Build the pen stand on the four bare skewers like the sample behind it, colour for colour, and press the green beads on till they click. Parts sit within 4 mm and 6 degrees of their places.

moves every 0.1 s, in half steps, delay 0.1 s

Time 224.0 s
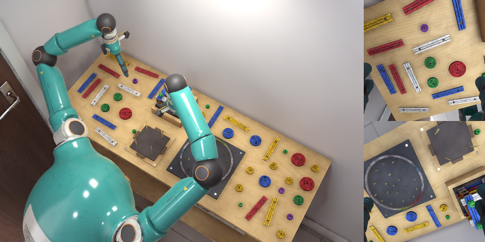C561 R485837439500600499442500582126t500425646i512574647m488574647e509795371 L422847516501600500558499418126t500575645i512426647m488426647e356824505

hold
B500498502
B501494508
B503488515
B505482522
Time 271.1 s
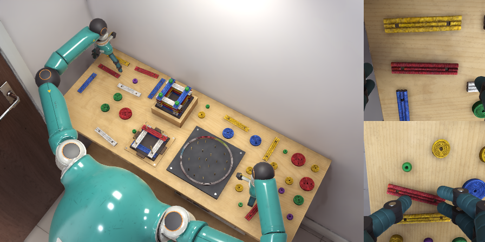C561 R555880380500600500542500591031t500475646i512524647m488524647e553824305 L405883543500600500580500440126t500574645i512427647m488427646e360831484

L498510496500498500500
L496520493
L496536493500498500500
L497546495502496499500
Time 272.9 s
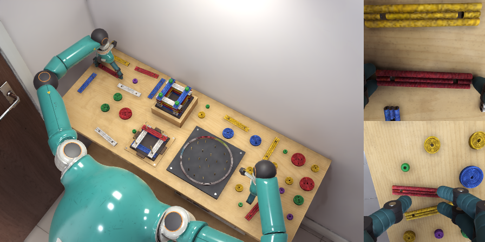C561 R557873380501600500567499574031t500475646i512524647m488524647e553824305 L404896542500600500581500442120t500570644i512433646m488433646e357835483

R535498493499566503500 Lt500497501i500507501m500502501
R536512494498566501500 Lt500499501i500507501
R536522494500564500500 Lt500497501i500504501m500504501
R534526495500564500500 L500502500t500493502i500505501m500507501
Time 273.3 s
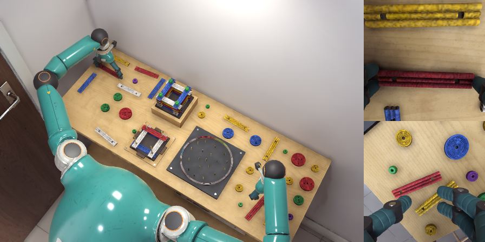C561 R565875378500600500596500527031t500475646i512524647m488524647e552824305 L404896542500600501581500442117t500570645i512436646m488435646e357835483

R531528494500566500500 L499490498t500488503i500507502m500510502
R531528494500564500500 L502476495t500488503i500508502
R528526494500560500500 L510458476t500488503i500509502m500510502
R525524496500556500500e503506501 L520448453
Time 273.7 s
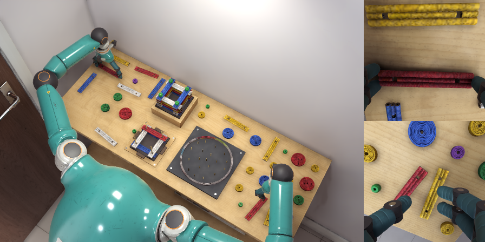C561 R572881377499600500598501479031t500475646i512524647m488524647e552824305 L405891539500600500581500442114t500569645i512437646m488437646e356833483

R520522496499540498500e503508501 L528448430
R516516496501524497500 L535456413500498500500
R508510498500512500500 L537464405e478478485
L538470402e486474487
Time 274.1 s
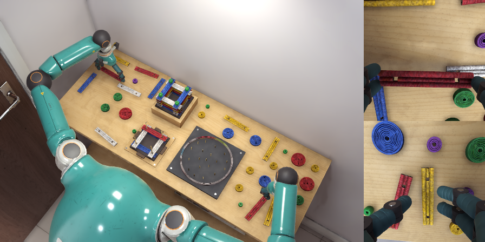C561 R575884376500600500591500458031t500475646i512524647m488524647e553824305 L413881521500600501582501443114t500569645i512437646m488437647e351828479

L538474402497498499500e493482492
L539476399
R500500500 L539478399
L540478401
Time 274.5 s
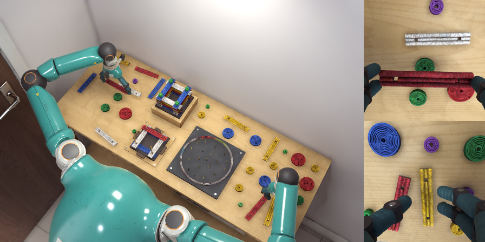C561 R575884376500600500591500458031t500475646i512524647m488524647e553824305 L420876502500600501582500443114t500569645i512437646m488437647e350825478

L540478401
L539482399498498501500
L539482399e539486513
L540484401e546482514
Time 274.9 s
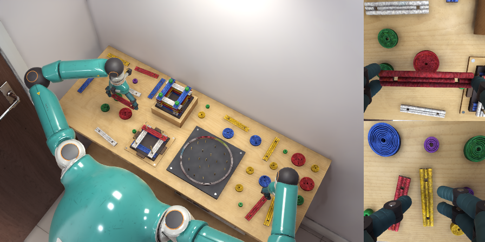C561 R575884376500600500591500458031t500475646i512524647m488524647e553824305 L429872480500600501583501444114t500569645i512437646m488437647e356823480

L541484400497498499500e558480514
L540486398
L539488399
L539490399499498498500
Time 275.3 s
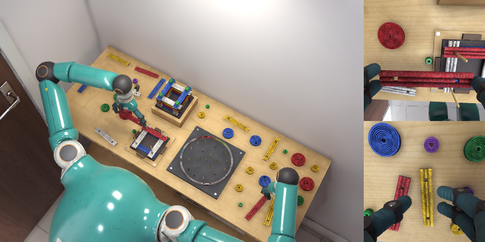C561 R575884376500600500591500458031t500475646i512524647m488524647e553824305 L439868455500600500583501445114t500569645i512437646m488437647e371818484

L539496404
L533500414e584474495
L524506439
L513512466
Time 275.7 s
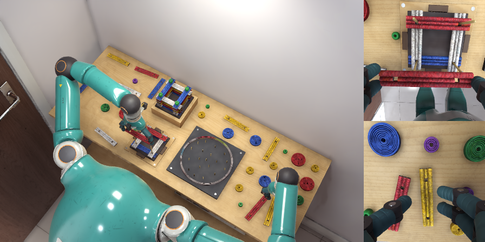C561 R576884376500600500591500458031t500475646i512524647m488524647e553824305 L447868437500600501584500445114t500569645i512437646m488437647e389813484

R500500500 L506508485
hold
L500500500
hold
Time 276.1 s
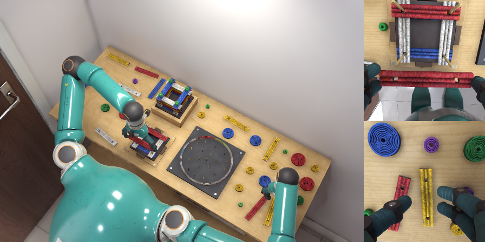C561 R576884376500600500591500458031t500475646i512524647m488524647e553824305 L447869435500600500584500445114t500569645i512437646m488437647e391814484

hold
hold
hold
R502500499
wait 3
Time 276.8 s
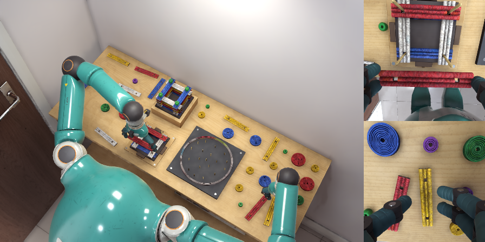C561 R576884376500600500591500458031t500475646i512524647m488524647e553824305 L447869435500600500584500445114t500569645i512437646m488437647e391814484

R496506493 L504504507
R493514483 L506506515501502502500
R492530477 L504506516501504502500
R492546477502498499500 L504506512
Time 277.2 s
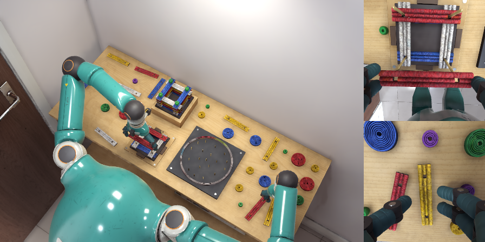C561 R575888373500600500591500458031t500475646i512524647m488524647e551824302 L448870437500600500583501444114t500569645i512437646m488437647e390815484

R496548484 L503508505
R498540496 L501510502
R500528500 L500514500
R500518500 L500518500
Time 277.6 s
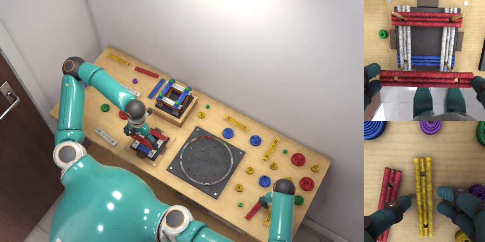C561 R574897371500600500591500459031t500475646i512524647m488524646e550825301 L449873438499600501583501444114t500569645i512437646m488437647e391816485

R500508500 L500526500
L500538500
L500552500
L500560500e505526509
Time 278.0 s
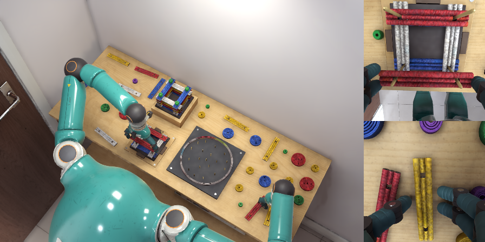C561 R574897371500600500591500459031t500475646i512524647m488524646e550825301 L448883438499600500583501444114t500569645i512437646m488437647e392821486

L500546500
L499528498
L500514500
hold
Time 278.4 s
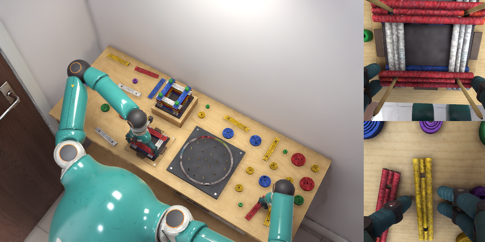C561 R574897371500600500591500459031t500475646i512524647m488524646e550825301 L448888438500600501583501444114t500569645i512437646m488437647e393824487

hold
hold
Rm500500501 L502500499
Rt500505500i500495500m500496500 Lt500494502i500504501m500504501
R500508500 L500498500t500501500i500501500m500501500
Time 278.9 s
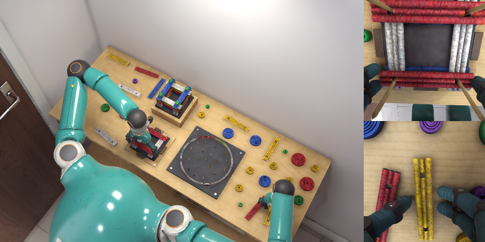C561 R574897371500600500591500459031t500475646i512524647m488524646e550825301 L448888438500600501583501444114t500569645i512437646m488437647e393824487

Rt500505500i500495500m500495500 L501490502t500501500i500498500m500498500
Rt500506500i500495500m500495500 L503478501t500502500i500497500m500497500
Ri500495500m500496500 L498462505500492500500t500503500i500496500m500496500
Rt500506500i500495500m500495500 L490442519500480500500t500506500i500492500m500493500
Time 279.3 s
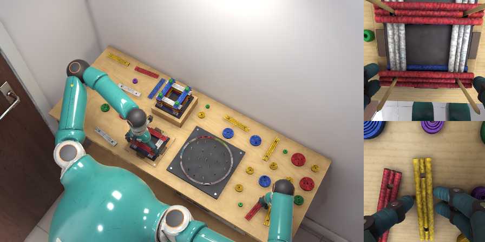C561 R574897371500600501591501459023t500479646i512518647m488519646e550824301 L448885438500600501583501444120t500572645i512434646m488434646e391822487

Rt500506499i500495500m500495500 L481436540500464500500t500502500i500494500m500494500
Rt500502499i500499500m500495500 L469448565500446500500
Rt500504498i500498499m500499499 L466468584500436500500
Rt500508498i500496499m500498499 L469486594501434502500e418500488
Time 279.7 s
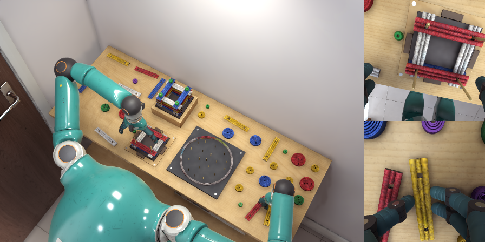C561 R574897371500600501591501459019t500478646i512515647m488516646e550825301 L442872452501600500598499480126t500574645i512428646m488428646e374818484

Rt500509498 L475498600501432502500t500499500e432504487
Rt500508498i500496499 L482506601500432500500e449510489
Rm500497499 L489514601501434502500e468512495
L496516602503434501500e486512499
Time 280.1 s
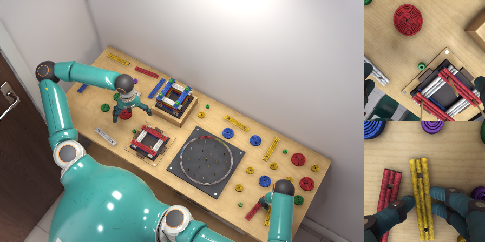C561 R574897371500600501591501459018t500480646i512515647m488516646e550825301 L437873471500600499597500526126t500573645i512428646m488428646e363820482

R502500499 L505518602503432501500e497512504
R502488499 L511522601503432501500e514512508
R492470507499494498500 L518522597503436501500e526510511
R473456517499486498500 L522522591502442499500
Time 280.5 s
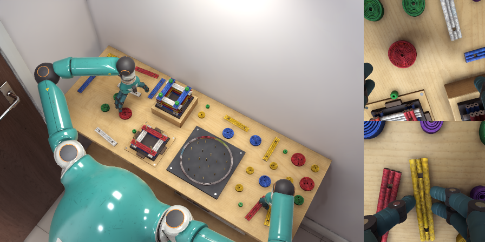C561 R573894372500600500592500460018t500480646i512515647m488516646e550825301 L438877496499600500567501574126t500573645i512428646m488428646e365822483

R454454529500470500500 L524518573502456499500
R438462541500450500500 L519512551503476501500
R427474546500438500500 L513508527503492501500
R424480548498436501500 L505504509502498499500
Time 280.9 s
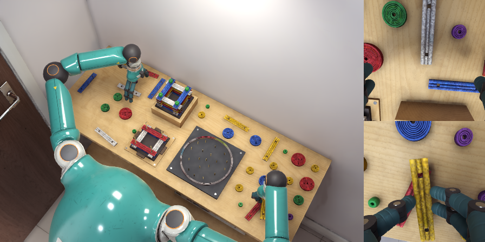C561 R562886378501600501599499487018t500480646i512515647m488516646e552824305 L442880508499600500549500587126t500573645i512428646m488428646e371824486

R423486546498436501500
R424488548500436500500
R424490548500434500500
R424492548500434500500e522486565
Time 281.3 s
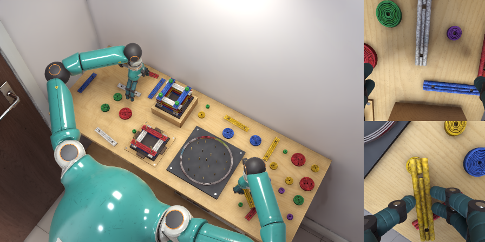C561 R543883390501600500591499542018t500480646i512515647m488516646e558823316 L442880508500600500549500587126t500573645i512428646m488428646e371825486

R422494549500436500500
R423494551500436500500 L500500500
R424496548499436503500
R424496548501436502500
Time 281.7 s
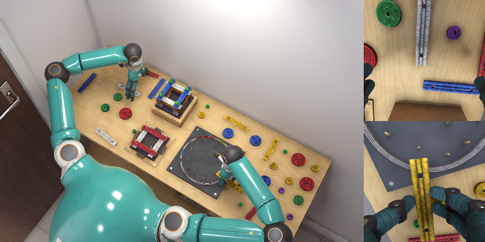C561 R528882399501600500564499577018t500480646i512515647m488516646e561819335 L442880508500600501549500587126t500573645i512428646m488428646e371824486

R424496548500436500500
R422496549500436500500e494482599
R424496548500440500500
R427496546500446500500
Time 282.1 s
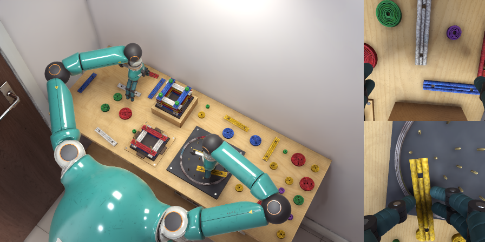C561 R509881411501600500515500599018t500480646i512515647m488516646e560816357 L442880508500600501549500587126t500573645i512428646m488428646e371824486

R440498540501458502500
R460500526501476502500
R478500514i500495498
R491500505500498500500
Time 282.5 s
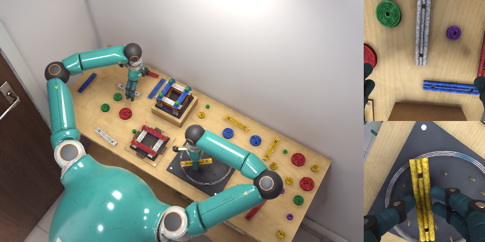C561 R499880417500600500494500600018t500480646i512515647m488516646e557815369 L442880508500600501549500587126t500573645i512428646m488428646e371824486

hold
R500500500
hold
B500502500
B500507500
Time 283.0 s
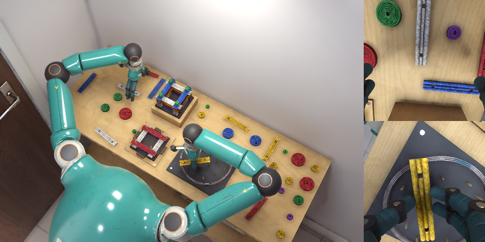C561 R499880417500600500494500600018t500480646i512515647m488516646e556815370 L442880508500600501549500587126t500573645i512428646m488428646e371824486

B501515500
B502523500
B502528500
B502530500
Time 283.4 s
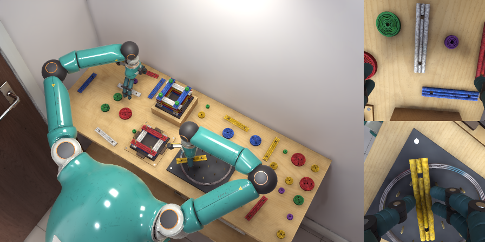C561 R493880421500600500494500600018t500480646i512515647m488516646e549815375 L436880513500600501549500587126t500573645i512428646m488428646e364824491

B502530499
B502527499
B501522500
B501515500
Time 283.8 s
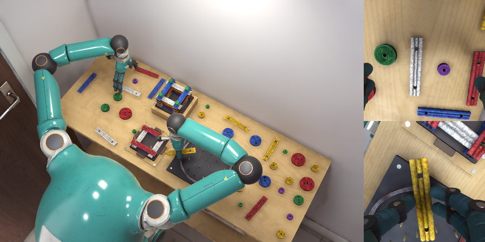C561 R482880430500600500494500600018t500480646i512515647m488516646e539815382 L425880522500600500549500587126t500573645i512428646m488428646e354824498

hold
hold
hold
hold
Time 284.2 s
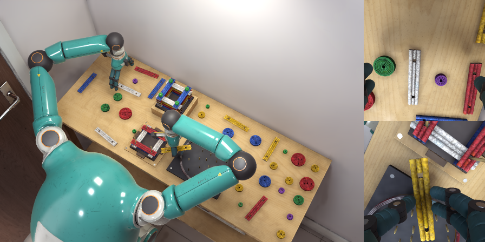C561 R481880430500600500494500600018t500480646i512515647m488516646e538815383 L425880522500600501549500587126t500573645i512428646m488428646e353824499

hold
hold
hold
R500488500500498500500
